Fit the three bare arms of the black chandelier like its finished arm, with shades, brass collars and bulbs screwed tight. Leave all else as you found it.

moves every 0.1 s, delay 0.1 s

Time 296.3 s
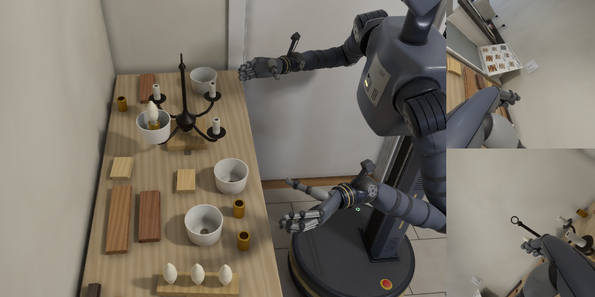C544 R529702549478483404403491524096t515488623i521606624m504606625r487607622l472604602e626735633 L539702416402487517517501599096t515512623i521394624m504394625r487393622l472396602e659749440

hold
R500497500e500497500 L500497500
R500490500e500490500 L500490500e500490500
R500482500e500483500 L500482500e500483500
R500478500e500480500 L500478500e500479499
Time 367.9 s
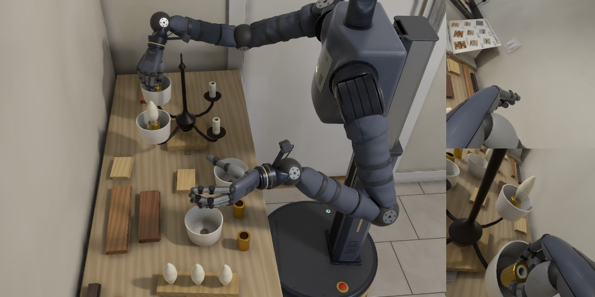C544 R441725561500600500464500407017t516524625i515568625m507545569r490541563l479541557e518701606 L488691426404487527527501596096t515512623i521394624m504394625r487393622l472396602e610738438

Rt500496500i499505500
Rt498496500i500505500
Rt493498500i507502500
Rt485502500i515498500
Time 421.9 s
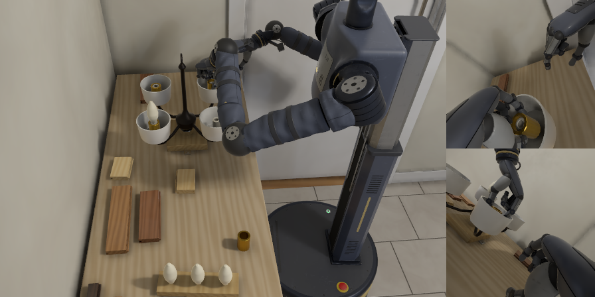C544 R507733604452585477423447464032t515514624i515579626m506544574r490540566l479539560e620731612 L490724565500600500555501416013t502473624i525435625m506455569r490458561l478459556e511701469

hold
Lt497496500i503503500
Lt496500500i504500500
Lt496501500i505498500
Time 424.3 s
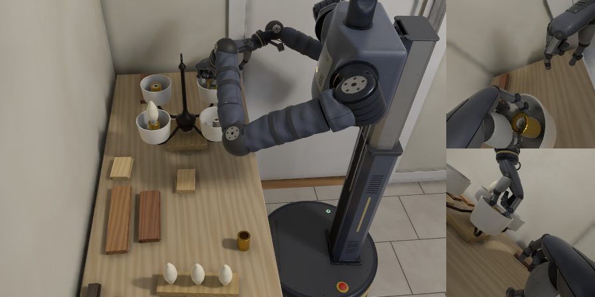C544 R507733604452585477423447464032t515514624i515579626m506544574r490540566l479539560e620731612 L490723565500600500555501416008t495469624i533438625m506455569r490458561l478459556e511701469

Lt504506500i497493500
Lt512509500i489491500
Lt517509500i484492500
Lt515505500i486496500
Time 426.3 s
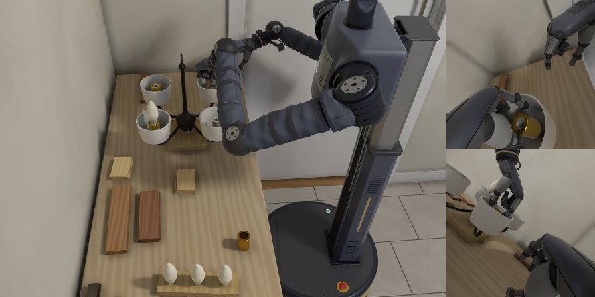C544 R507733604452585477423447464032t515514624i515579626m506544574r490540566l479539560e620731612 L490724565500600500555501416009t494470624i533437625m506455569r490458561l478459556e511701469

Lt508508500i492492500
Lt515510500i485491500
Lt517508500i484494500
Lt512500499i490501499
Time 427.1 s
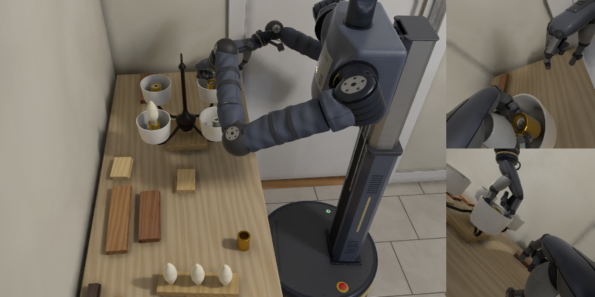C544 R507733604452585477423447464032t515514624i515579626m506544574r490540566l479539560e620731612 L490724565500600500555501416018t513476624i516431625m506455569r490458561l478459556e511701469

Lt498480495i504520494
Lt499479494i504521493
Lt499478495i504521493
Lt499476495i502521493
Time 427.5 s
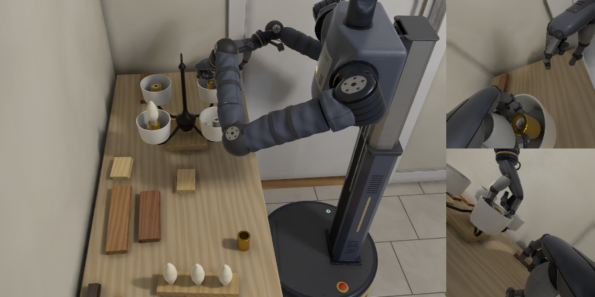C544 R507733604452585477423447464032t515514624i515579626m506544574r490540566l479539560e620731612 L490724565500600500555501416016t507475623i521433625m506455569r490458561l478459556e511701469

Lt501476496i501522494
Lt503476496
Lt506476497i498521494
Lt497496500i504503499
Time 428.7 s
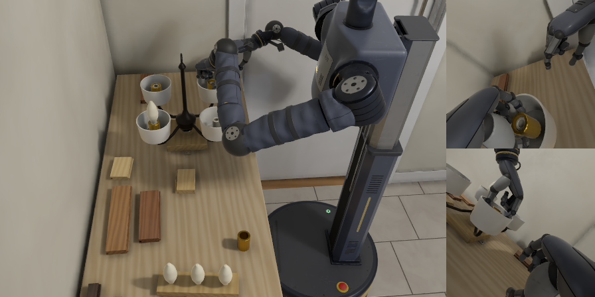C544 R507733604452585477423447464032t515514624i515579626m506544574r490540566l479539560e620731612 L490724565500600500555501416023t511479624i517427625m506455569r490458561l478459556e511701469

Lt504483497i500517497
Lt502479495i502520495
Lt498480495i503520495
Li503520494
Lt498480495i504520494
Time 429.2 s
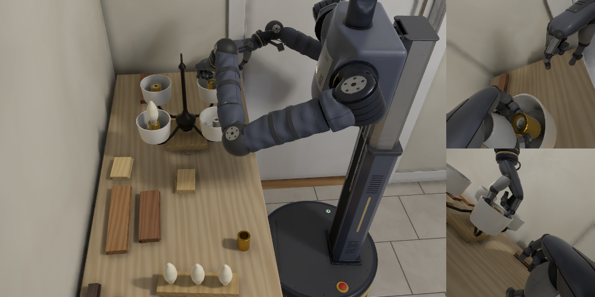C544 R507733604452585477423447464032t515514624i515579626m506544574r490540566l479539560e620731612 L490724565500600500555501416017t512475624i516432625m506455569r490458561l478459556e511701469

Lt498478495i504521494
Lt499477495i504521493
Lt500476495i503521493
Lt502476496i501522494
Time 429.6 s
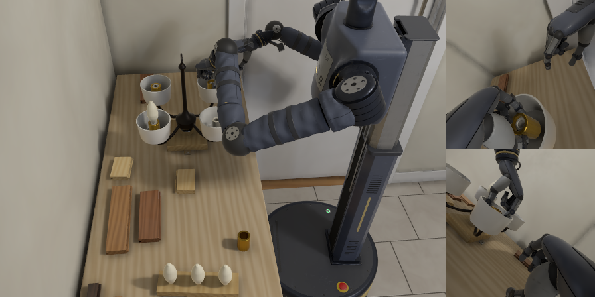C544 R507733604452585477423447464032t515514624i515579626m506544574r490540566l479539560e620731612 L490724565500600500555501416015t505474624i522433625m506455569r490458561l478459556e511701469

Lt504476496
Lt506477497i496521494
Lt497497500i504502499
Lt495500500i505500499
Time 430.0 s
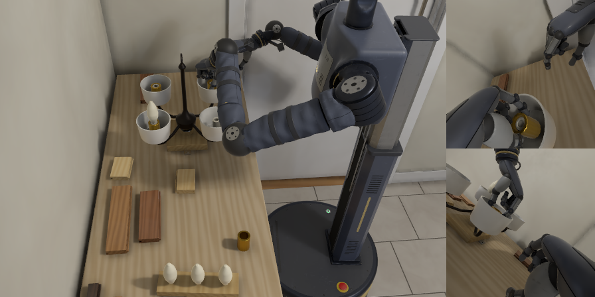C544 R507733604452585477423447464032t515514624i515579626m506544574r490540566l479539560e620731612 L490724565500600501555501416007t497469624i529438626m506455569r490458561l478459556e511701469

Lt497502500i504498499
Lt502505500i498494500
Lt511508500i491491500
Lt516509500i484491500
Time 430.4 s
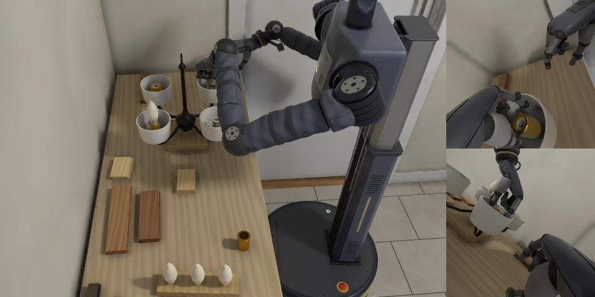C544 R507733604452585477423447464032t515514624i515579626m506544574r490540566l479539560e620731612 L490724565500600500555500416012t496472624i532434625m506455569r490458561l478459556e511701469

Lt516507499i485494500
Lt510498499i491503500
Lt505487498i497514498
Lt503480496i502521496
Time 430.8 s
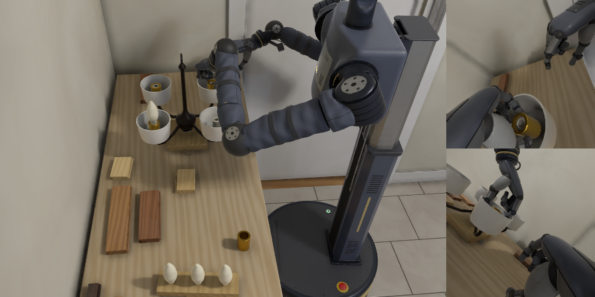C544 R507733604452585477423447464032t515514624i515579626m506544574r490540566l479539560e620731612 L490724565500600500555500416020t513477624i515429625m506455569r490458561l478459556e511701469

Lt498480495i503520494
hold
Lt497480495i503520494
Lt498479495i504520494
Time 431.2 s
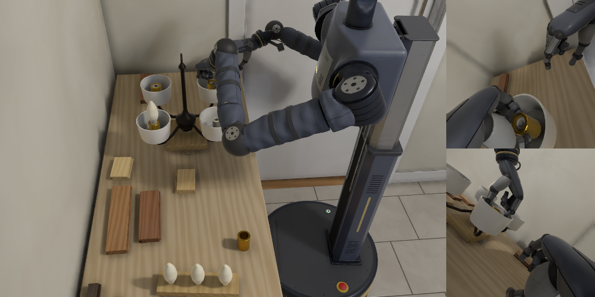C544 R507733604452585477423447464032t515514624i515579626m506544574r490540566l479539560e620731612 L490724565500600500555501416017t511475624i516432625m506455569r490458561l478459556e511701469

Lt499478495i504521494
Lt500477495i504521493
Lt502476496i502521494
Lt503476496i500521493
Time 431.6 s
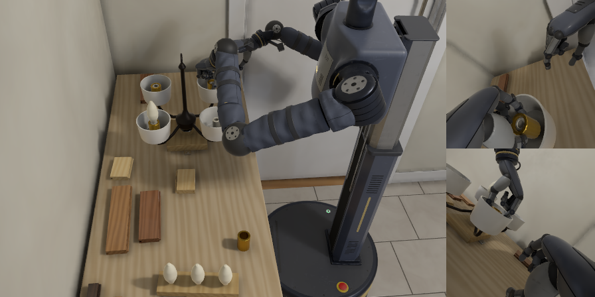C544 R507733604452585477423447464032t515514624i515579626m506544574r490540566l479539560e620731612 L490724565500600500555501416013t503473623i524434625m506455569r490458561l478459556e511701469

Lt505477497i497521494
Lt497497500i504503500
Lt496500500i504500500
Lt496502500i504498499
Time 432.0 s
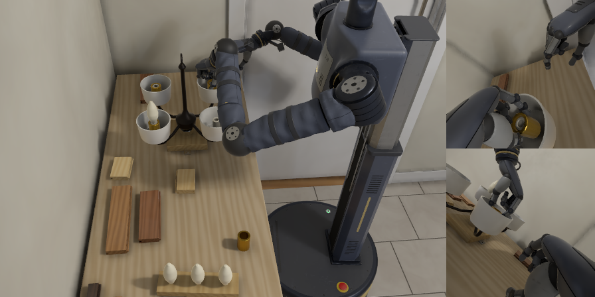C544 R507733604452585477423447464032t515514624i515579626m506544574r490540566l479539560e620731612 L490724565500600500555501416007t497469624i531438626m506455569r490458561l478459556e511701469

L500501500t500504500i501496499
Lt507508500i494492500
Lt514509500i486491500
Lt517508500i483493500
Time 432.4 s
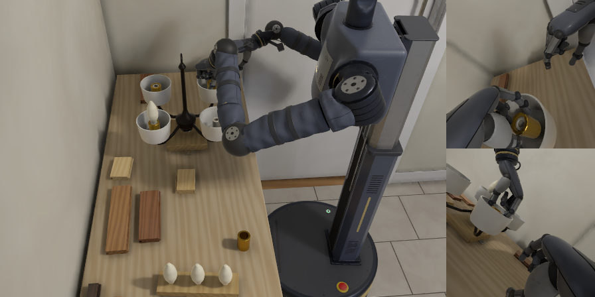C544 R507733604452585477423447464032t515514624i515579626m506544574r490540566l479539560e620731612 L490724565500600500555501416016t499474624i530432625m506455569r490458561l478459556e511701469

Lt513502500i488499500
Lt507491499i495509499
Lt503482496i500518496
Lt502479495i502521495
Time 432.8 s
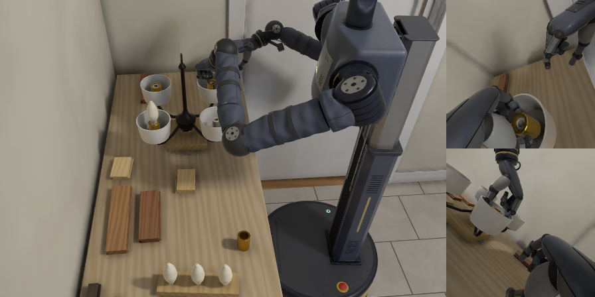C544 R507733604452585477423447464032t515514624i515579626m506544574r490540566l479539560e620731612 L490724565500600500555500416019t514476624i515430625m506455569r490458561l478459556e511702469

Lt498480495i504520495
Lt497480495i504520494
Lt497479495i505521494
Lt499478495
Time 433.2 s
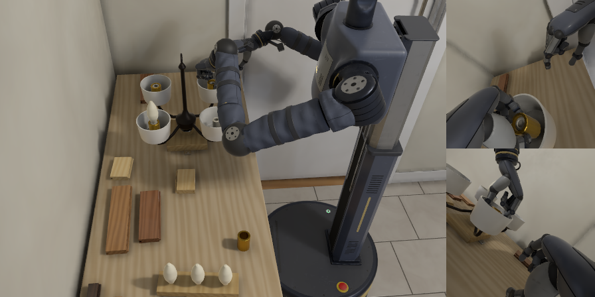C544 R507733604452585477423447464032t515514624i515579626m506544574r490540566l479539560e620731612 L490724565500600501555501416017t510475624i517432625m506455569r490458561l478459556e511702469

Lt500477495i504521493
Lt501476495i502521493
Lt503476496i501522494
Lt505477497i498521494
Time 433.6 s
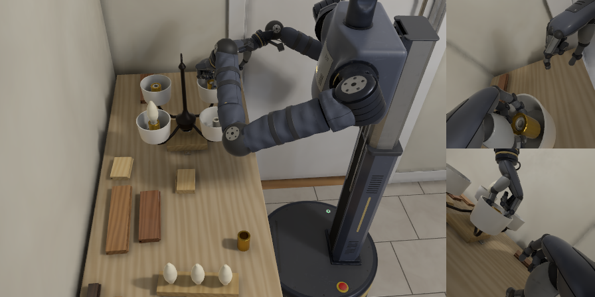C544 R507733604452585477423447464032t515514624i515579626m506544574r490540566l479539560e620731612 L490724565500600500555501416011t501471623i526435625m506455569r490458561l478459556e511702469

Lt507478497i495520494
Lt497499500i503500500
Lt496502500i504498500
Lt497503500i503497499
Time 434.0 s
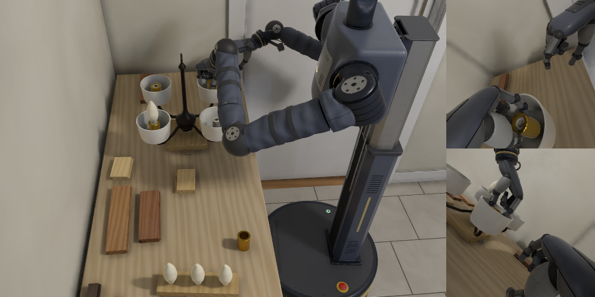C544 R507733604452585477423447464032t515514624i515579626m506544574r490540566l479539560e620731612 L491724565500600501555501416007t496469624i531438625m506455569r490458561l478459556e511702469

Lt503506500i497494500
Lt512509500i490491500
Lt517509500i484492500
Lt515505500i486496500
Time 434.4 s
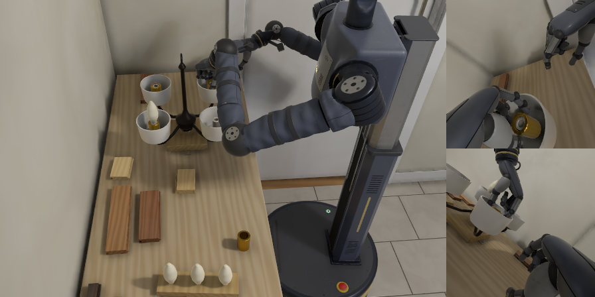C544 R507733604452585477423447464032t515514624i515579626m506544574r490540566l479539560e620731612 L490724565500600500555501416018t502476624i526430625m506455569r490458561l478459556e511702469

Lt509496499i492505499
Lt505485497i499515497
Lt503479495i502520495
Lt498480495i503521495
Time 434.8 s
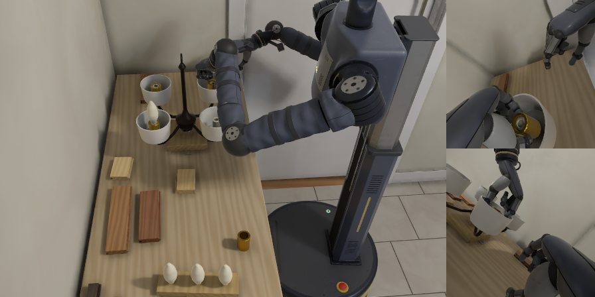C544 R507733604452585477423447464032t515514624i515579626m506544574r490540566l479539560e620731612 L490724565500600500555500416018t513476624i516431625m506455569r490458561l478459556e511702469

Lt498480495i503520494
Lt498479495i504520494
Lt499478495i504521493
Lt499477495
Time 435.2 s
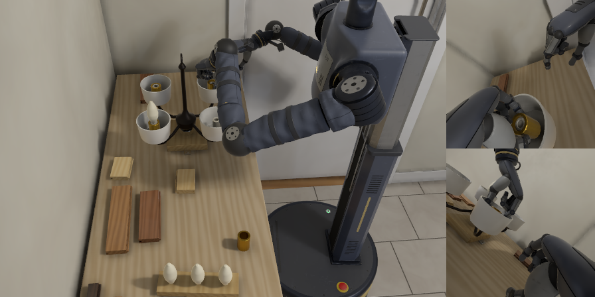C544 R507733604452585477423447464032t515514624i515579626m506544574r490540566l479539560e620731612 L490724565500600500555501416017t508475624i520432625m506455569r490458561l478459556e511702469

Lt500476495i502522493
Lt502476496
Lt504476497i499522494
Lt506477497i496521494
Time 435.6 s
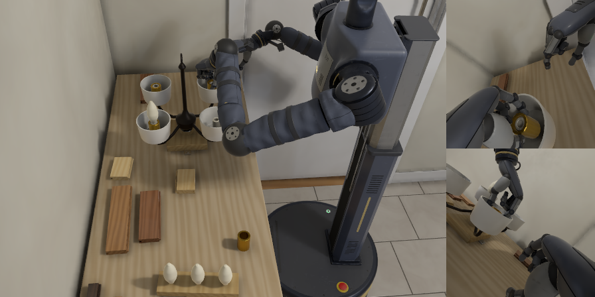C544 R507733604452585477423447464032t515514624i515579626m506544574r490540566l479539560e620731612 L491724565500600500555500416009t499470624i528437625m506455569r490458561l478459556e511702469

Lt497497500i503503500
Lt497501500i505499500
Lt497502500
Lt501504500i500495500
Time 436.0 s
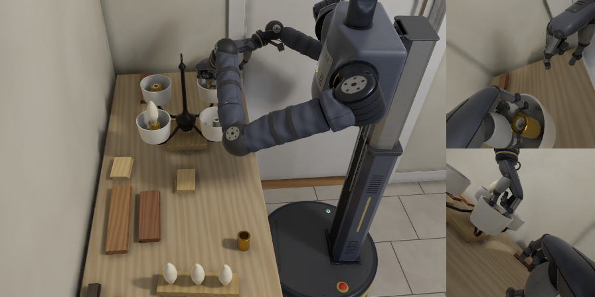C544 R507733604452585477423447464032t515514624i515579626m506544574r490540566l479539560e620731612 L490724565500600500555501416009t495470624i533437625m506455569r490458561l478459556e511702469

Lt508508500i492492500
Lt515510500i485491500
Lt517508500i484494500
Lt512500499i490501499
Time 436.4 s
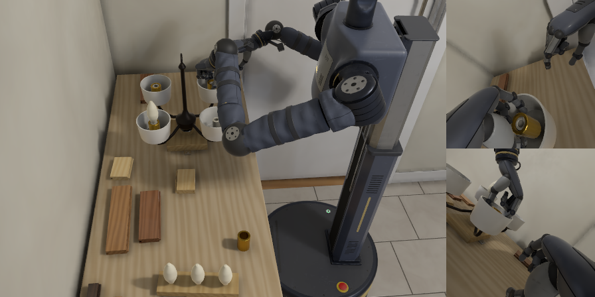C544 R507733604452585477423447464032t515514624i515579626m506544574r490540566l479539560e620731612 L490724565500600500555501416022t509479624i520428626m506455569r490458561l478459556e511702469

Lt506489498i496511498
Lt503480496i501519496
Lt498480495i503521494
L500500500
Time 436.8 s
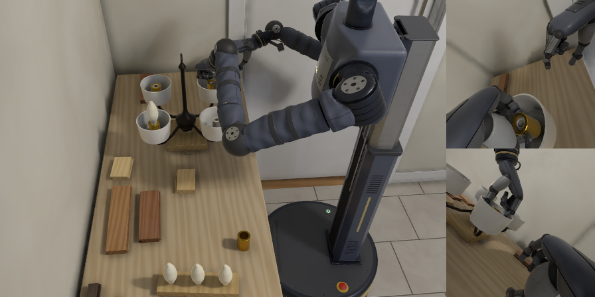C544 R507733604452585477423447464032t515514624i515579626m506544574r490540566l479539560e620731612 L490724565500600500555501416017t513475624i515431625m506455569r490458561l478459556e511702469

Lt498480495
Lt499479495i504520494
Lt498478495i504521494
Lt499477495i504521493
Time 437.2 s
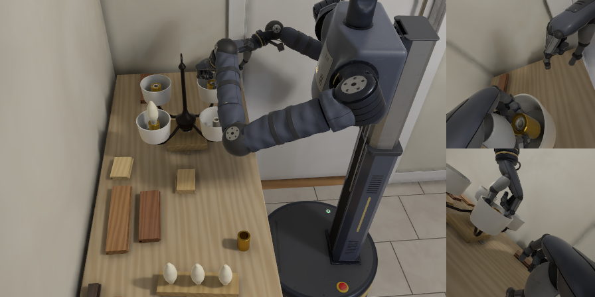C544 R507733604452585477423447464032t515514624i515579626m506544574r490540566l479539560e620731612 L490724565500600500555501416016t507475624i520432625m506455569r490458561l478459556e511702469

Lt501476496i502522494
Lt502476496i500522493
Lt505476497i498521494
Lt497496500i504504500
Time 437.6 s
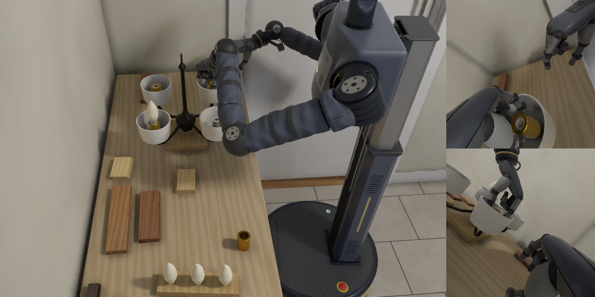C544 R507733604452585477423447464032t515514624i515579626m506544574r490540566l479539560e620731612 L491724565500600500555500416009t499470624i529438625m506455569r490458561l478459556e511702469

Lt496499500i504500500
Lt496501500i504498500
Lt498502500i501497500
Lt505506500i495493500
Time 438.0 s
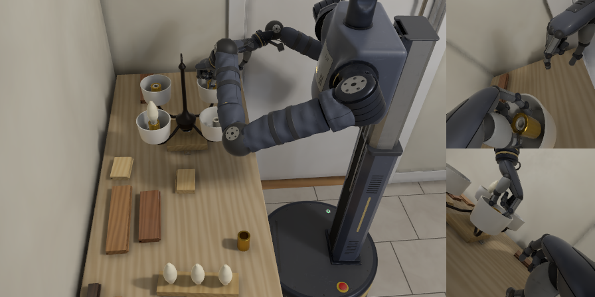C544 R507733604452585477423447464032t515514624i515579626m506544574r490540566l479539560e620731612 L490724565500600500555500416010t494470624i534437625m506455569r490458561l478459556e511701469

Lt513509500i487491500
Lt517509500i483492500
Lt514504499i487497499
Lt508494498i494507498
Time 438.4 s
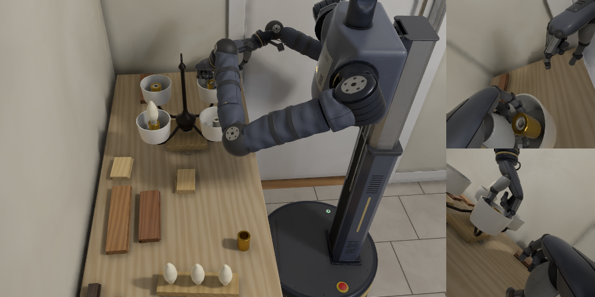C544 R507733604452585477423447464032t515514624i515579626m506544574r490540566l479539560e620731612 L490724565500600500555501416023t511479624i517427625m506455569r490458561l478459556e511702469

Lt504483497i500517497
Lt502479495i502520495
Lt498480496i503520495
Lt498480495i504520494
